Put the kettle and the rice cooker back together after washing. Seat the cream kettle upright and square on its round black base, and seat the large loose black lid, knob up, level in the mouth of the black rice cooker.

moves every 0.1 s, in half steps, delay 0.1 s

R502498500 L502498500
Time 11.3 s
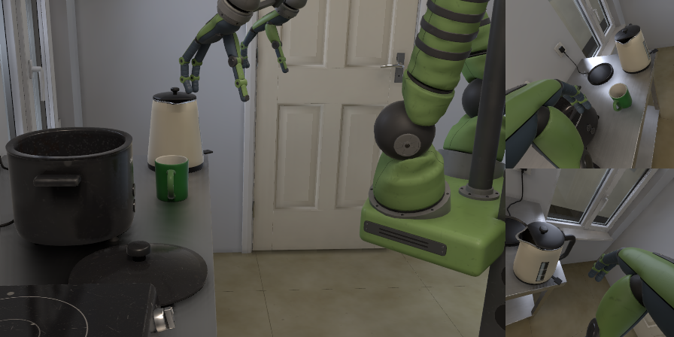C518 R507559650500600500424500565118t515472641i523610644m506610644e620482649 L481555532500600500576500435118t515527641i523390644m506390644e591481508

Lt500501499i500498499
Lt500507496i500491495m500495497
L504498502t500514492i500483489m500488493
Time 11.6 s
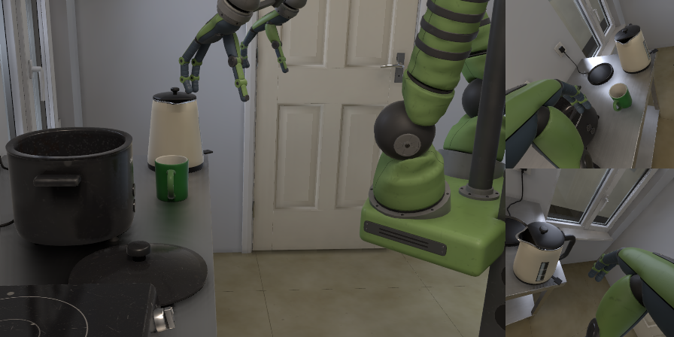C518 R507559650500600500424500565118t515472641i523610644m506610644e620482649 L480555532500600500576500435118t515528641i523389644m506390644e590481508

Lt500519486i500482487m500486490
Lt500516488m500485489
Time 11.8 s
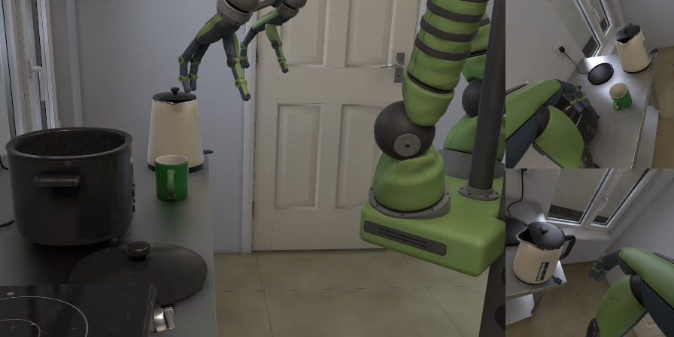C518 R506559650500600500424500565118t515472641i523610644m506610644e620482649 L480555532500600500576500435118t515534637i523382639m506385641e590481508

Li500491493m500490492
Lt500504496i500495496m500490493
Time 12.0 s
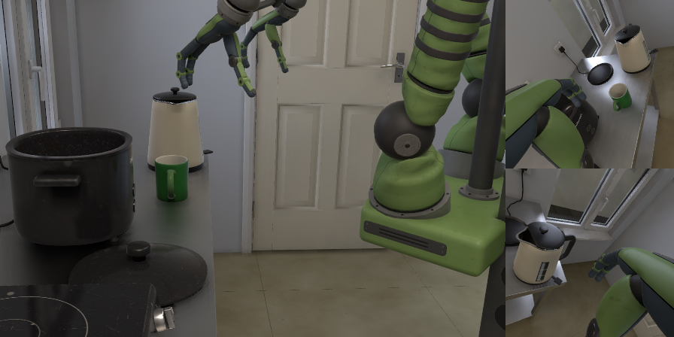C518 R507559650500600500424500565118t515472641i523610644m506610644e620482649 L481555532500600500576500435118t515547628i523371631m506375634e591481508

Lt500502497
R504498502
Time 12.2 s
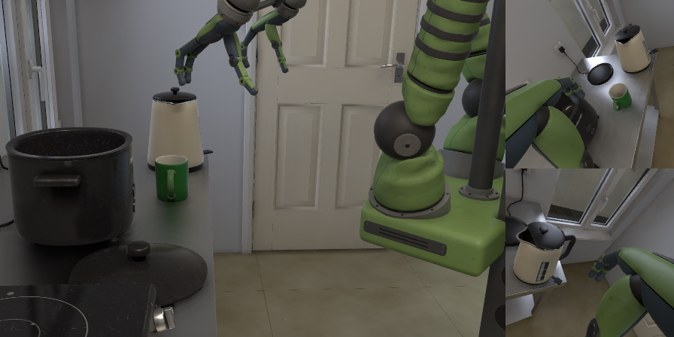C518 R506559650500600500424500565118t515472641i523610644m506610644e620482649 L481555532500600500576500435118t515549626i523367628m506369629e591481508

R523498507 L496500517499504506500m500499499
R553494520 L485502544494512517500
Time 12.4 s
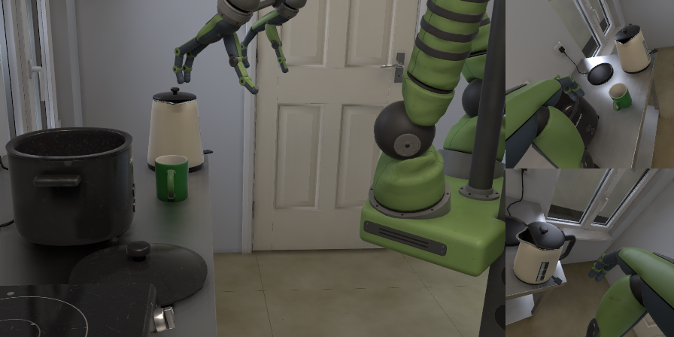C518 R507559650500600500424500565118t515472641i523610644m506610644e620482649 L481555532500600500576500435118t515551624i523366627m506366627e591481508

R586490534 L476504571491520527500
R612486546 L472504588488524534500
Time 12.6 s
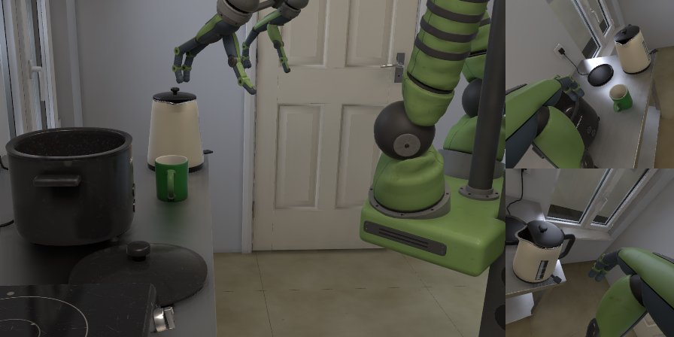C518 R509559651500600500424500565118t515472641i523610644m506610644e622482650 L479556534497600499575501433118t515551624i523366627m506366627e590481507

R627486550 L471504594488526538500
R633486551 L471504594488526540500
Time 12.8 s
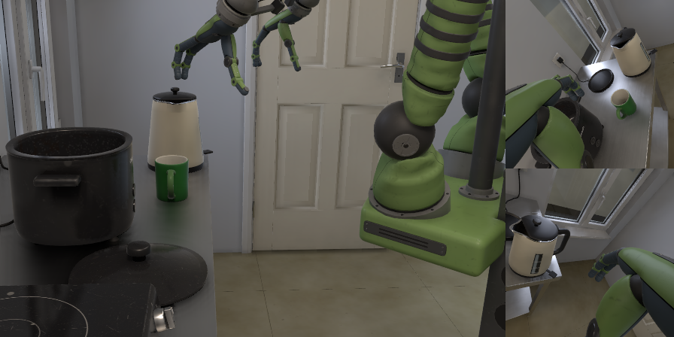C518 R518558654500600500424500565118t515472641i523610644m506610644e631480652 L476556541488599496570506428118t515551624i523366627m506366627e589481507

R635486551 L470506590489526542500
R635488551 L472508588491526541500
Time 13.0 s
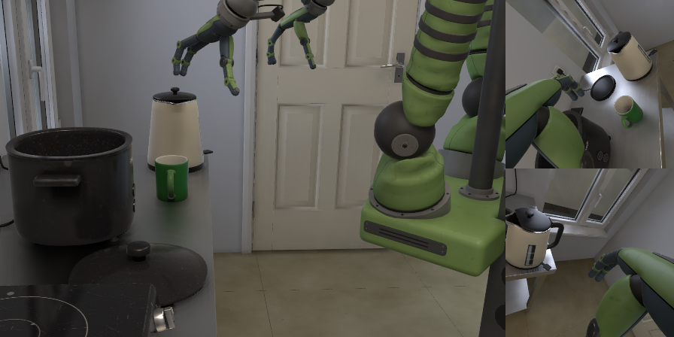C518 R528557658500600500424500565118t515472641i523610644m506610644e642478654 L473556548477597494563510423118t515551624i523366627m506366627e588481506

R632486549 L472508586491526541500
R633486551 L472508586491524541500
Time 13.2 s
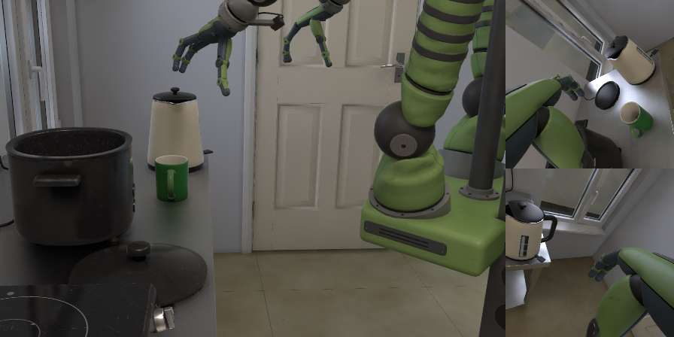C518 R539556663499600500424500565118t515472641i523610644m506610644e654478655 L469557556465594493556515418118t515551624i523366627m506366627e586482505

R633486551 L472508586491524543500
R633488551 L472510588491522543500
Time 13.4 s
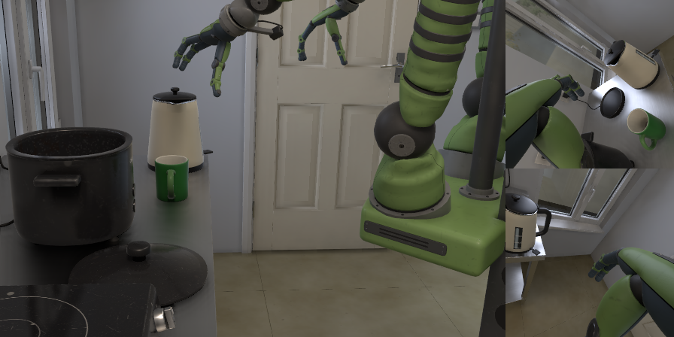C518 R550555667499600500424500565118t515472641i523610644m506610644e665479656 L466557563454589493547518414118t515551624i523366627m506366627e582482504

R633488551 L472510590491520545500
R630486549 L473512594491518545500
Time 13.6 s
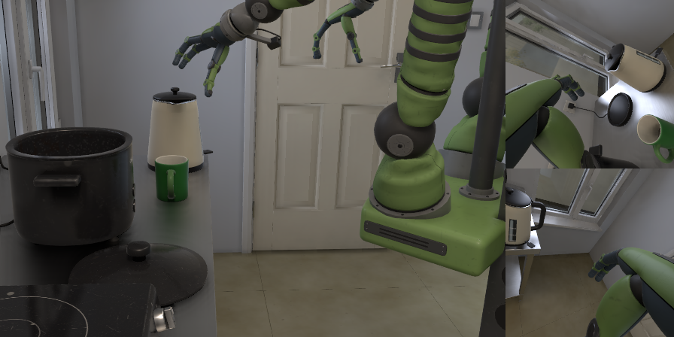C518 R562554671499600500424500565118t515472641i523610644m506610644e677482655 L463558570443582494539521410118t515551624i523366627m506366627e578481503

R618488545 L473512598491516547500
R599490537e596544491 L474514604491514545500
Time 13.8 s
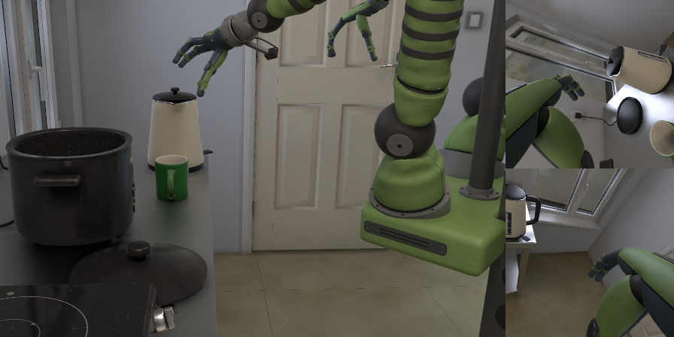C518 R572553676499600500424500565118t515472641i523610644m506610644e688485654 L460558578433574496532523408118t515551624i523366627m506366627e573481506

R567494524 L473512612489512548500
L472514620489508548500
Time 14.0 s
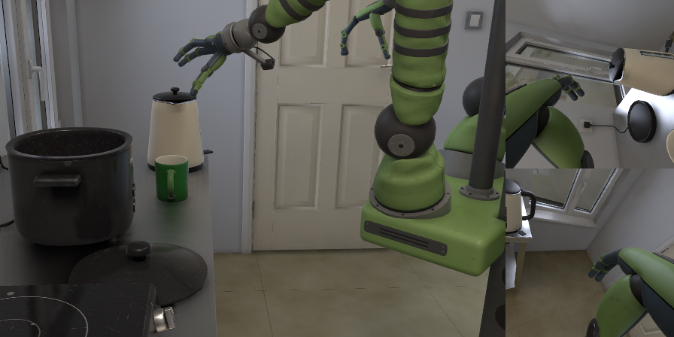C518 R582552679499600500424500565118t515472641i523610644m506610644e697489652 L457559587423564497524524406118t515551624i523366627m506366627e566479510

L472514628487502548500
L477514633487496546500
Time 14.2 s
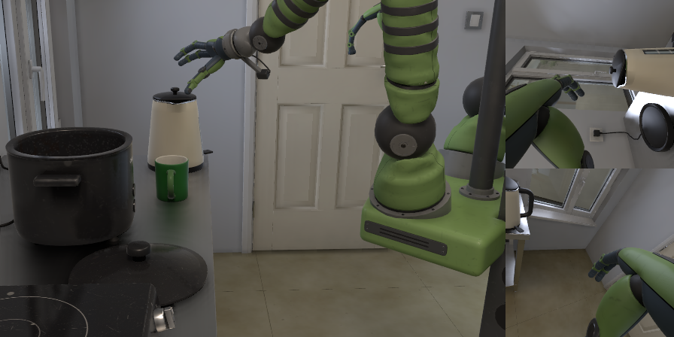C518 R586552681500600500424500565118t515472641i523610644m506610644e702491652 L454560597415553497518524405118t515551624i523366627m506366627e557479515

R500498500 L486514639485490542500e342542599
L496512641482486538500e355552619
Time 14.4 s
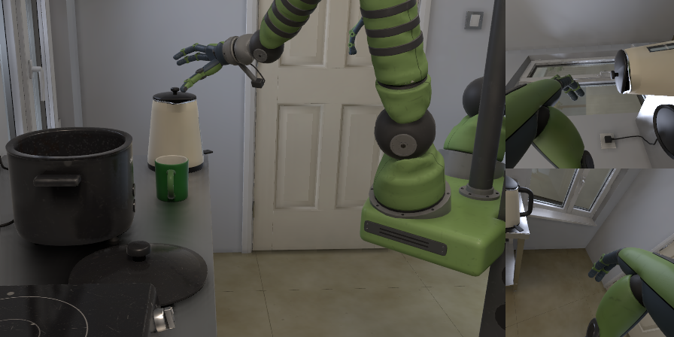C518 R586552681500600500424500565118t515472641i523610644m506610644e702491652 L452560608409541495516523404118t515551624i523366627m506366627e543482521

L510510644480482535500
L522508642479478531500
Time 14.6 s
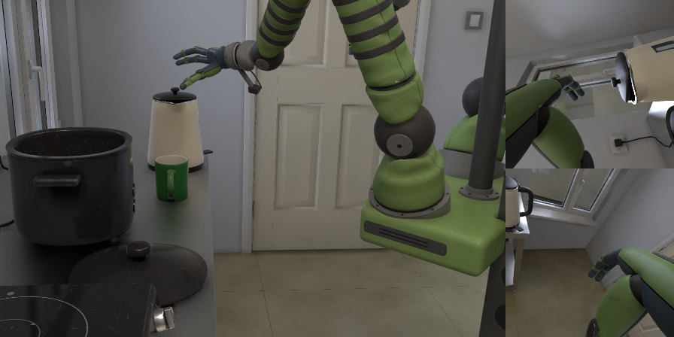C518 R586551681500600500424500565118t515472641i523610644m506610644e702491652 L450561619405531490517520404118t515551624i523366627m506366627e531486530

L542506636479476527500
L561504628478476523500
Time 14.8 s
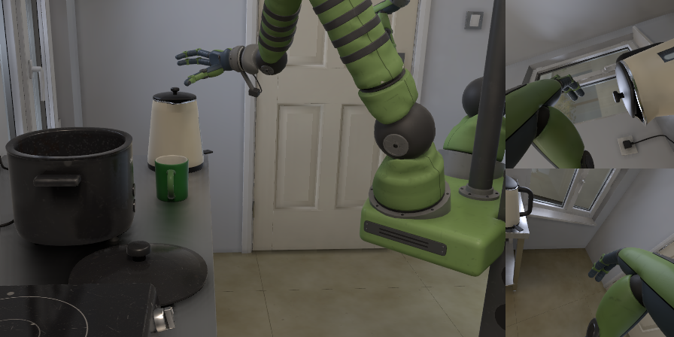C518 R586552681500600500424500565118t515472641i523610644m506610644e702491652 L451561631404521483521516404118t515551624i523366627m506366627e521491542

L582510615476476519500
L592524602476476515500e496558657
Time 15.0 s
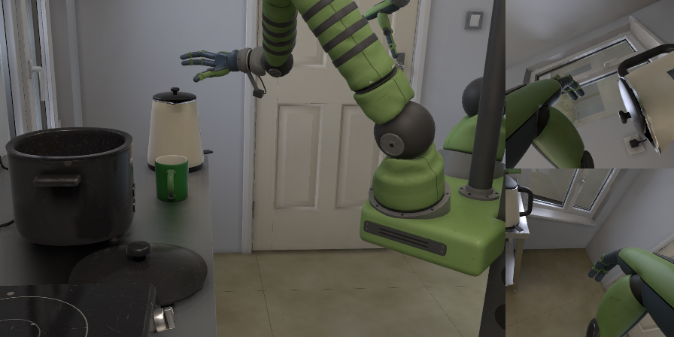C518 R586552681500600500424500565118t515472641i523610644m506610644e702491652 L455562642404513475527512404118t515551624i523366627m506366627e517496556

L580554579477478513500e495568646
L552590552483482508500
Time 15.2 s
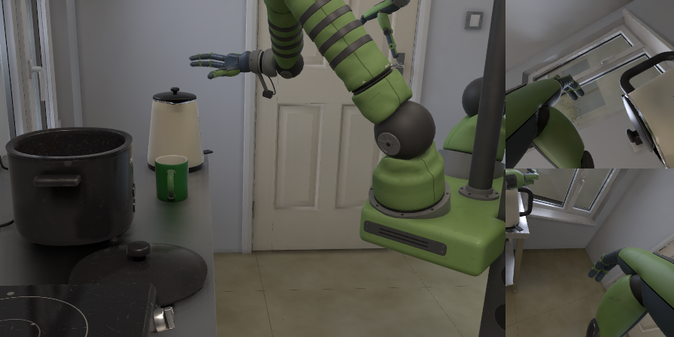C518 R586551681500600500424500565118t515472641i523610644m506610644e702491652 L463563651406507467533506406118t515551624i523366627m506366627e516500569

L517620524489488505500
L492632503
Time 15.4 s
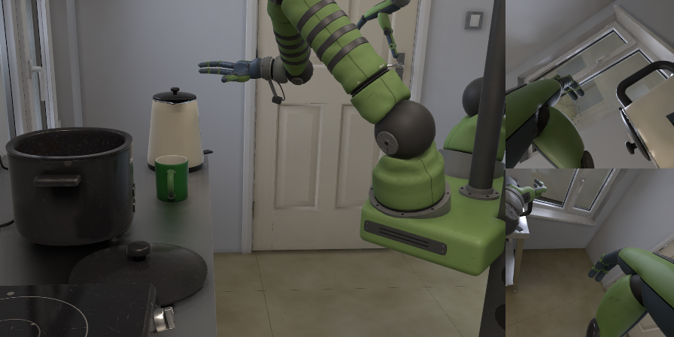C518 R586552681500600500424500565118t515472641i523610644m506610644e702491652 L469568656408502461539502408118t515551624i523366627m506366627e515506581

L483622492e470576552
L481602488e470564534
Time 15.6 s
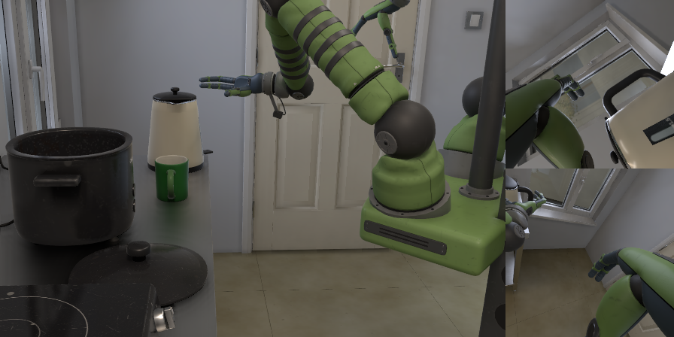C518 R586552681500600500424500565118t515472641i523610644m506610644e702491652 L469580657409500459541500409118t515551624i523366627m506366627e514513588

L487568489
L493536495
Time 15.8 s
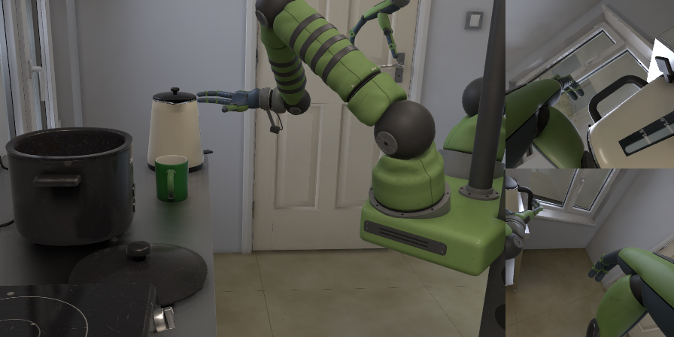C518 R586552681500600500424500565118t515472641i523610644m506610644e702492652 L467589656409500459541500409118t515551624i523366627m506366627e511519592

hold
hold
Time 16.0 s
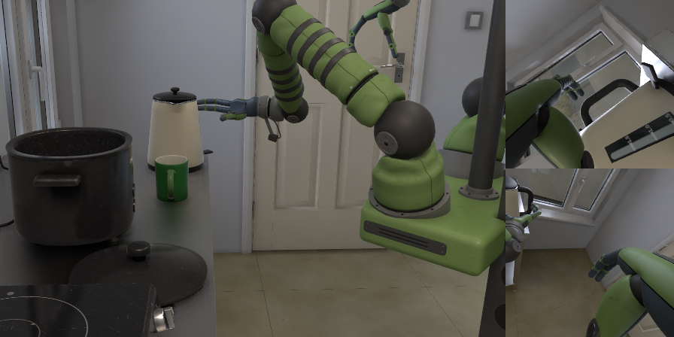C518 R586551681500600500424500565118t515472641i523610644m506610644e702491652 L466594656409500459541500409118t515551624i523366627m506366627e510522593

hold
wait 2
R500498496 L500496496
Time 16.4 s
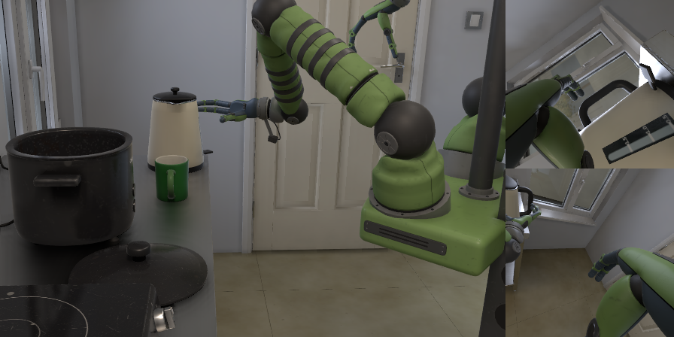C518 R586552681500600500424500565118t515472641i523610644m506610644e702491652 L466594656409500459541500409118t515551624i523366627m506366627e510522593

R500496496
L500496496
R502496496
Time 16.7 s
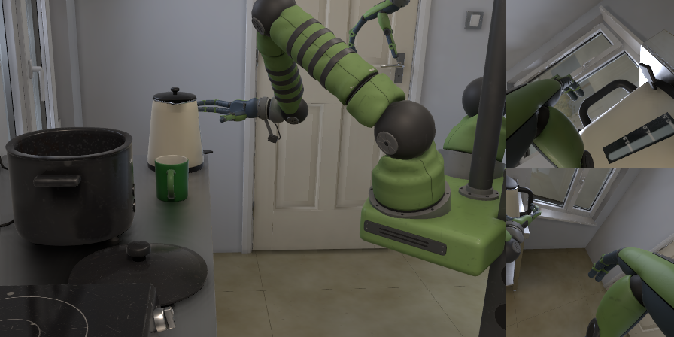C518 R586551681500600500424500565118t515472641i523610644m506610644e702491652 L466594656409500459541500409118t515551624i523366627m506366627e510522593

R502498496
hold
hold
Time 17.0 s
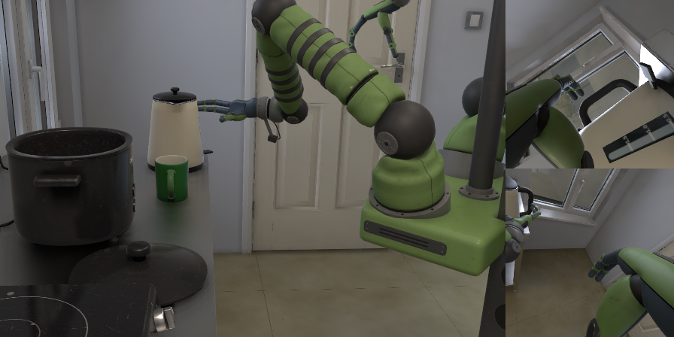C518 R586551681500600500424500565118t515472641i523610644m506610644e702491652 L466594656409500459541500409118t515551624i523366627m506366627e510522593

L472496483t500498503i500503503m500503503
L442496470t500496505i500505505m500505505
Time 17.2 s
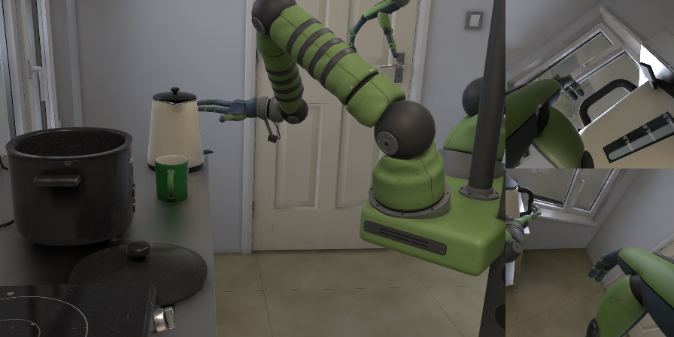C518 R586551681500600500424500565118t515472641i523610644m506610644e702491652 L466594656409500459541500409118t515551624i523366627m506366627e510522593

L415496457m500505504
L410498456t500496503i500506504m500506504e470494453
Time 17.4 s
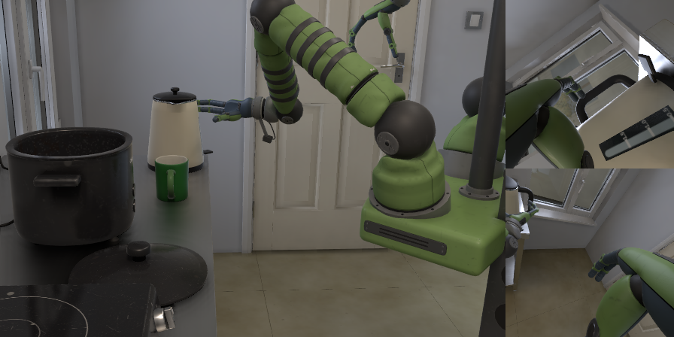C518 R586551681500600500424500565118t515472641i523610644m506610644e702491652 L461593653409500459541500409118t515548627i523369630m506369630e509521591

L421498461t500497502i500506504m500506504e473498457
L438498469t500498502i500506504m500505504
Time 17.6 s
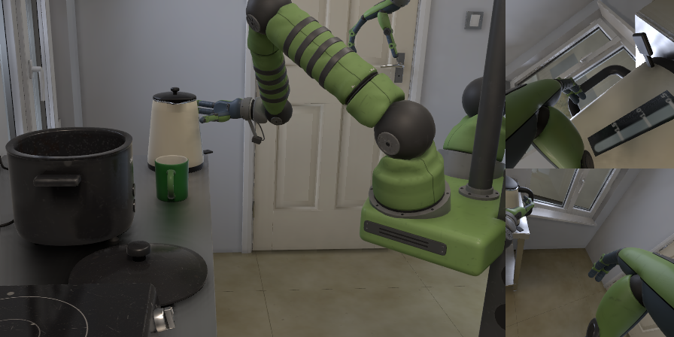C518 R586551681500600500424500565118t515472641i523610644m506610644e702491652 L453593650409500459541500409118t515546629i523372633m506372632e507520587

L464498482i500505504m500504504
Lt500498503i500505504m500505504
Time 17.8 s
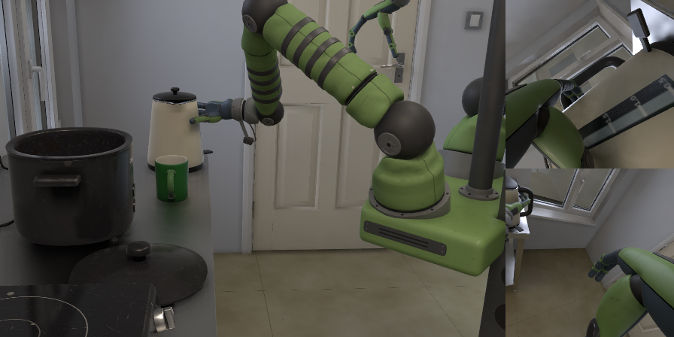C518 R586551681500600500424500565118t515472641i523610644m506610644e702492652 L448594647409500459541500409118t515544630i523376635m506376635e504520584

Lt500496503i500505503m500505503
Lt500494504i500505503m500506503
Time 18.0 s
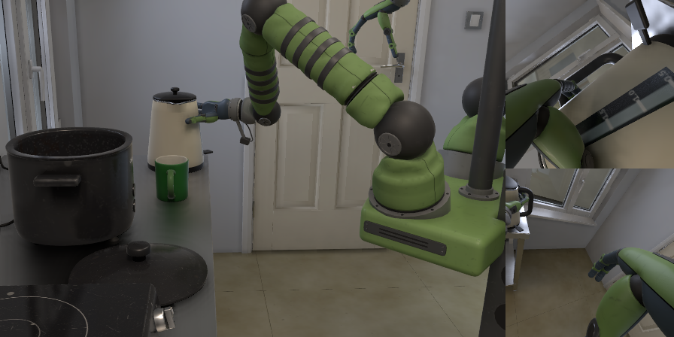C518 R586551681500600500424500565118t515472641i523610644m506610644e702492652 L447593647409500459541500409118t515543632i523379638m506378637e504520583

Lt500494503i500505503m500505503
Li500504503m500505503
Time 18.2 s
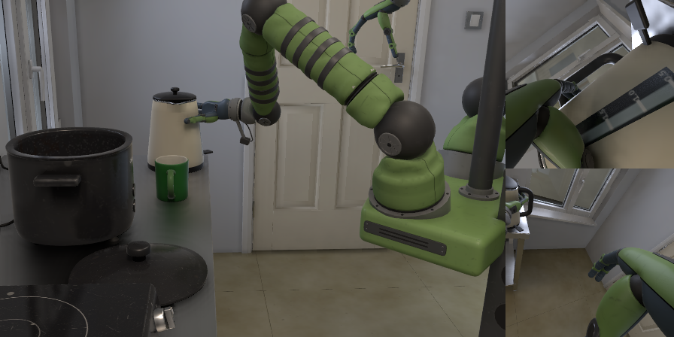C518 R586551681500600500424500565118t515472641i523610644m506610644e702492652 L447593647409500459541500409118t515540634i523382639m506382639e504520583

Li500499500m500505503
L500498496i500499499m500505503
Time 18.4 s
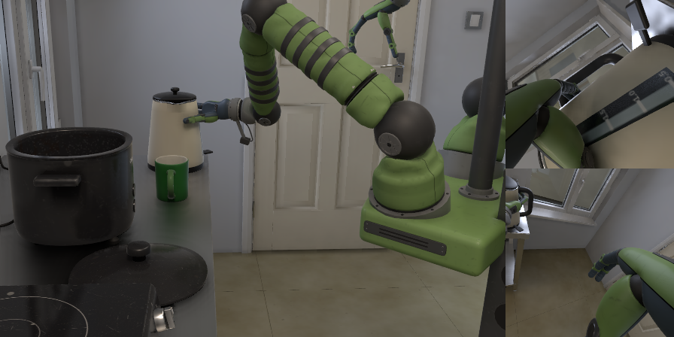C518 R586551681500600500424500565118t515472641i523610644m506610644e702492652 L447593647409500459541500409118t515537635i523383641m506384641e504520583

Lt500501500i500506502m500502500
Lt500488506i499516504m500507500
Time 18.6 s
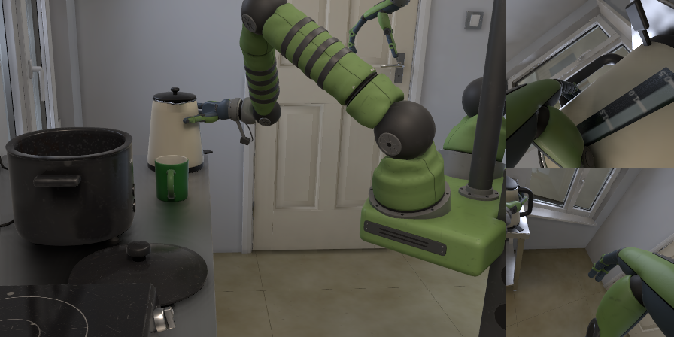C518 R586551681500600500424500565118t515472641i523610644m506610644e702492652 L447593647409500459541500409118t515537635i523382640m506385642e504520583

Lt500476511i499525505m500511500
Lt499472510i499526503m500513500
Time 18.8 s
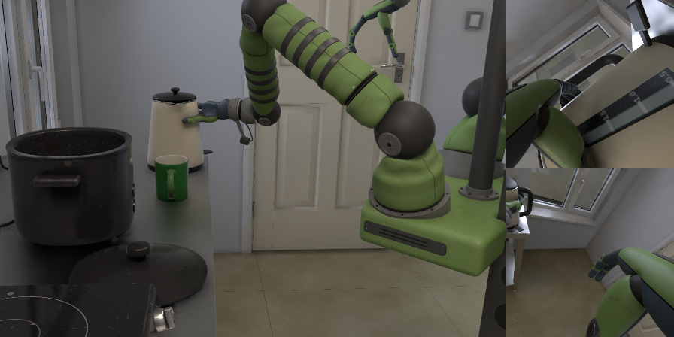C518 R586551681500600500424500565118t515472641i523610644m506610644e702492652 L447593647409500459541500409118t515533638i523387642m506388642e504520583

Lt500475508i499527503m500513501
Lt500471507i499533503m499519502
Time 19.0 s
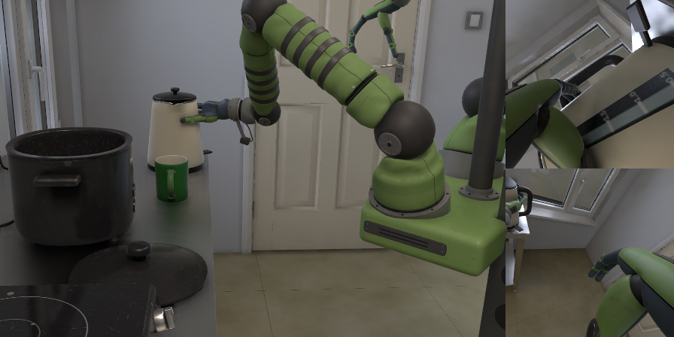C518 R586551681500600500424500565118t515472641i523610644m506610644e702492652 L447593647409500459541500409118t515527641i523388642m507389642e504520583

hold
L502498496500500500500
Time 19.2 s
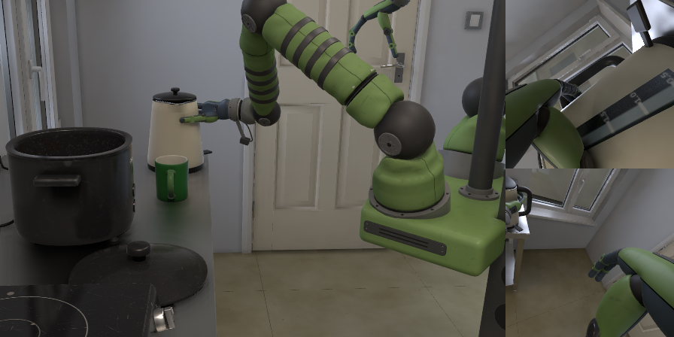C518 R586551681500600500424500565118t515472641i523610644m506610644e702492652 L447593647409500459541500409118t515526641i523389643m506390643e504520583

hold
hold
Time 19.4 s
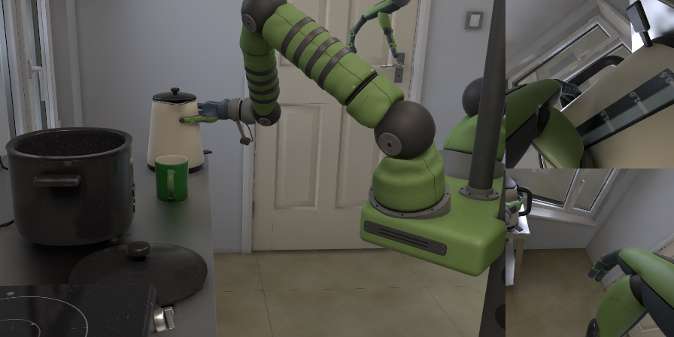C518 R586551681500600500424500565118t515472641i523610644m506610644e702492652 L447593647409500459541500409118t515525642i523388643m506389643e504520583

Lt499476505i499533503m500519501
hold
L498486498
L494462499500498500500
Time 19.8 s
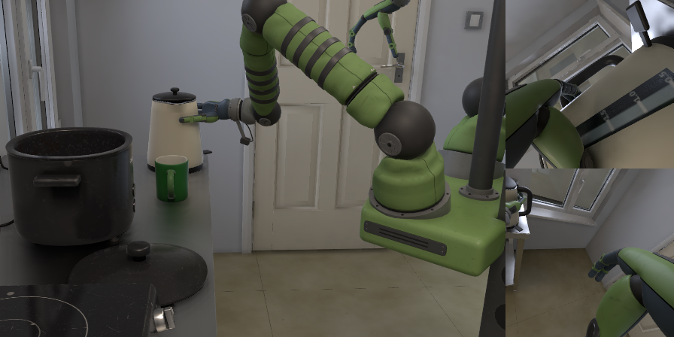C518 R586551681500600500424500565118t515472641i523610644m506610644e702492652 L447593647409500459541500409118t516524642i523387642m507388643e504520583

L481434492500494500500
L460408482502490502500t498479505i497535503m498521501
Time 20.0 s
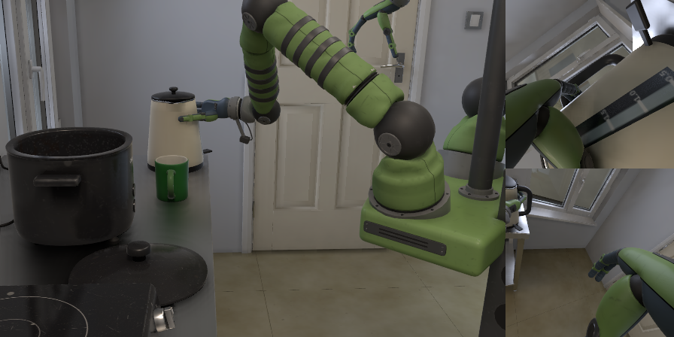C518 R586551681500600500424500565118t515472641i523610644m506610644e702492652 L446591647409500459541499409118t516523642i525386642m508388643e504519582

L434406469502486502500e505464455
L409428458502484502500e491482459
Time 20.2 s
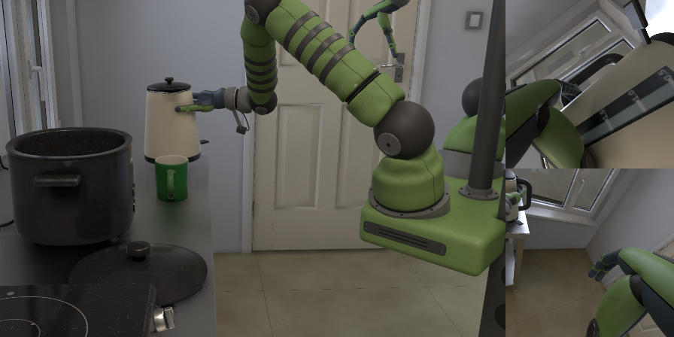C518 R586551681500600500424500565118t515472641i523610644m506610644e702492652 L443584645410500456544499410118t516524642i525387643m508388643e506515580

L392456452502482502500e480502468
L381480449502482502500t499478505e475516479
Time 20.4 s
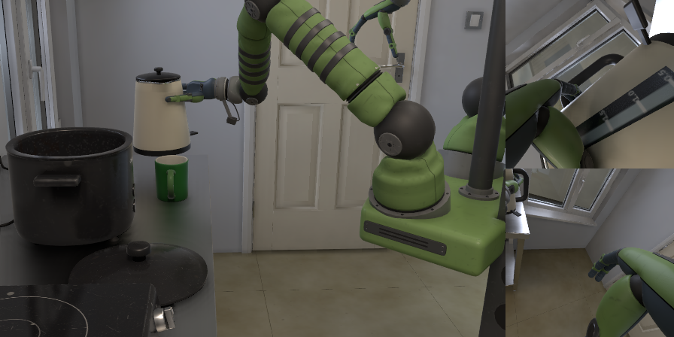C518 R586551681500600500424500565118t515472641i523610644m506610644e702492652 L435578642413500452548499413118t516525642i525387643m508389644e506513576

L381490447502482502500e472526485
L381494447502482500500e470530487
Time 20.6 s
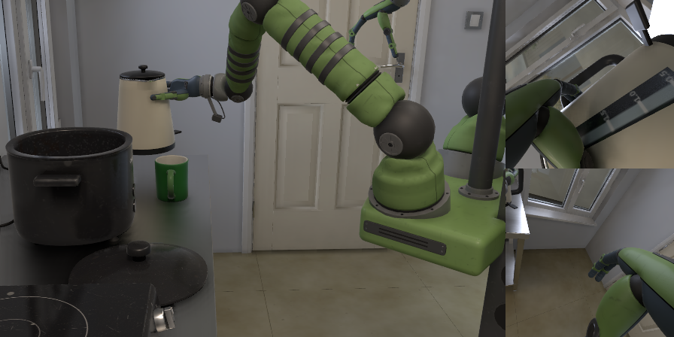C518 R586551681500600500424500565118t515472641i523610644m506610644e702491652 L425577637415500447553500415118t516525642i525388643m508389644e504514573

L381496447502484500500
L381500447502484502500
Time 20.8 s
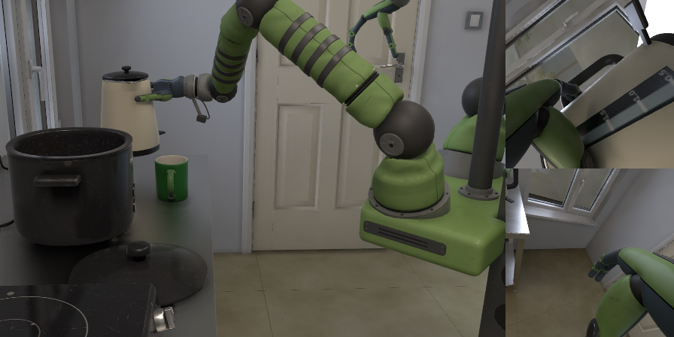C518 R586551681500600500424500565118t515472641i523610644m506610644e702492652 L415577633418500442558499418118t517525642i525387643m508389644e501516572

L396510452502488502500t498480504i497535502
L421520463
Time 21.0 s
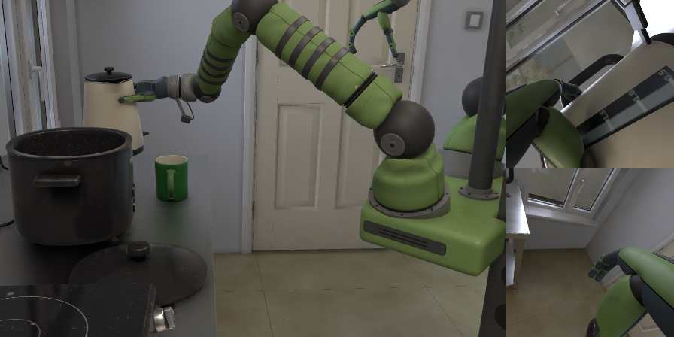C518 R586551681500600500424500565118t515472641i523610644m506610644e702492652 L405578628421500438562499421118t517525642i525387643m508389644e499519572

L451522473
Li497534503
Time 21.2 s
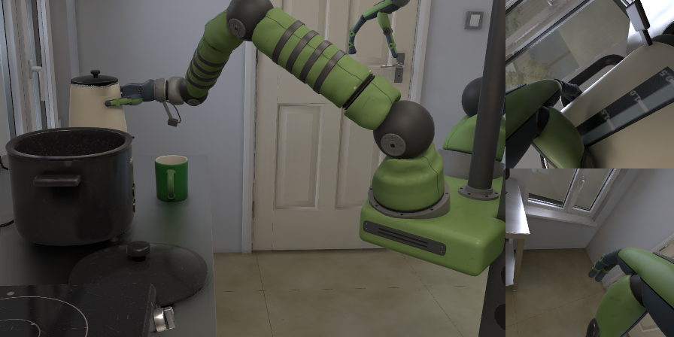C518 R586551681500600500424500565118t515472641i523610644m506610644e702492652 L398580625423500437563500423118t517524642i525387643m508388644e497522572

L493502495
hold
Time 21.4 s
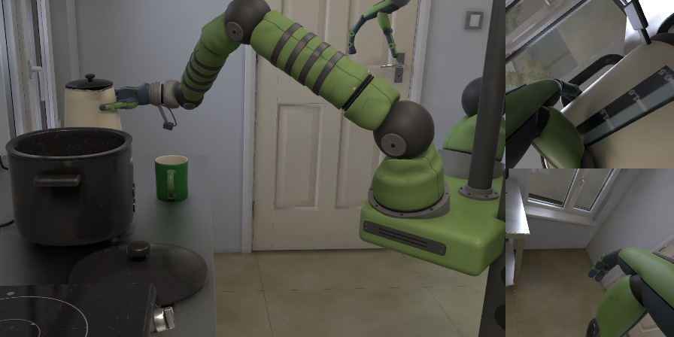C518 R586551681500600500424500565118t515472641i523610644m506610644e702492652 L396581624423500437563500423118t517524642i525387643m508388644e495524572

hold
Lt497482504i497536503m498522501
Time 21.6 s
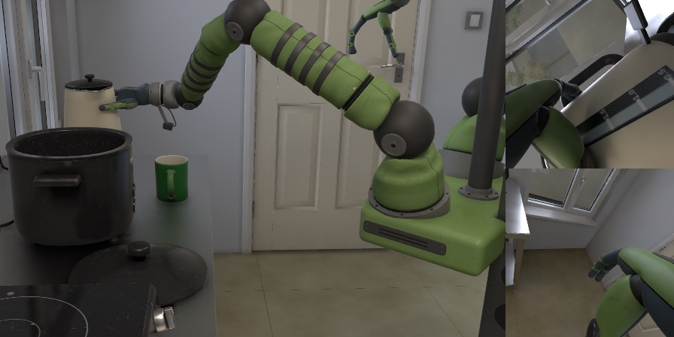C518 R586551681500600500424500565118t515472641i523610644m506610644e702492652 L396581624422500437563500422118t517523642i525386643m508388644e495524571

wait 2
L504494500t497483504i497537503
L504494502
